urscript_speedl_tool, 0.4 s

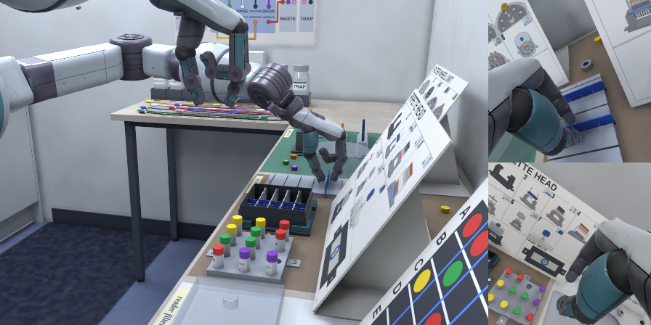R -44 113 700, 0 100 0, 97 0 -25, 12, tips 22 35 153, 23 81 155, 8 54 93. L 201 367 1079, 12 99 -2, -99 12 1, 0, tips 21 -43 153, 24 -73 155, 9 -54 93. Camera 407, 0 30 95, 100 0 0

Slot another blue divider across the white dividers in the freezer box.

speedl(in_tool([0.000, 0.000, 0.000, 0.00, 0.00, 0.00]), a=5) # right
rq_move(229) # right
set_thumb([0.000, 0.000, 0.000]) # right
set_index([0.000, 0.000, 0.000]) # right
set_middle([0.000, 0.000, 0.000]) # right
speedl(in_tool([-0.001, 0.001, 0.002, 0.00, 0.00, 0.00]), a=5) # left
rq_move(255) # left
set_thumb([0.001, -0.015, 0.000]) # left
set_index([0.001, 0.012, 0.000]) # left
set_middle([0.000, 0.000, 0.000]) # left
